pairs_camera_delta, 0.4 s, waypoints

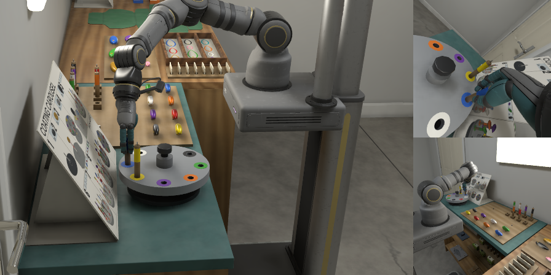R -187 23 1515, -5 91 41, -4 41 -91, 10, tips 13 27 105, 20 49 106, 5 52 106. Base. Camera 785, 5 -90 -43

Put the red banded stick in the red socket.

position x=+1 y=-19 z=-9 rotation rx=+0.6 ry=+0.2 rz=-0.4 grip=+14 thumb thumb_x=+0 thumb_y=-7 thumb_z=-1 index index_x=+0 index_y=+8 index_z=+0 middle middle_x=+0 middle_y=+7 middle_z=-1 | base forward=+0 left=+0 turn_left=+0.0
